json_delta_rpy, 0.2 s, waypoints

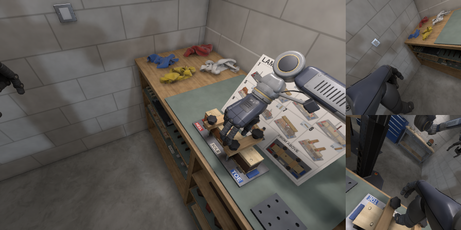R 428 -201 168, 0 0 -100, -43 90 0, 51, tips 15 14 124, 24 80 125, 7 79 125, -10 41 65, -21 39 59. L 402 383 341, 0 0 -100, -100 0 0, 44, tips 15 -6 124, 15 -87 125, 6 -44 74, -10 -40 66, -21 -39 59. Base. Head 0 46. Camera 114 1 592, 69 0 -72, 0 -100 0

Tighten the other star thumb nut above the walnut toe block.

{"right": {"position": {"x": 23.1, "y": -3.7, "z": 6.5}, "rotation": {"roll": 0.0, "pitch": 0.1, "yaw": -11.0}, "thumb": {"thumb_x": -0.6, "thumb_y": -0.6, "thumb_z": 0.0}, "index": {"index_x": -0.1, "index_y": 0.7, "index_z": 0.0}, "middle": {"middle_x": 0.0, "middle_y": -0.3, "middle_z": 0.0}, "ring": {"ring_x": 0.0, "ring_y": -1.0, "ring_z": 0.3}, "little": {"little_x": 0.0, "little_y": 0.0, "little_z": -0.2}}, "left": {"position": {"x": 0.1, "y": -0.5, "z": 0.2}, "rotation": {"roll": -0.4, "pitch": 0.4, "yaw": 0.0}, "grip": 0.47, "index": {"index_x": -0.1, "index_y": -0.1, "index_z": 0.5}, "middle": {"middle_x": 0.0, "middle_y": 0.0, "middle_z": 0.1}, "ring": {"ring_x": -0.1, "ring_y": -0.1, "ring_z": -0.2}, "little": {"little_x": 0.3, "little_y": 0.0, "little_z": 0.0}}, "base": {"forward": -0.3, "left": -0.1, "turn_left": 0.0}, "head": {"pan": -0.3, "tilt": 0.1}}
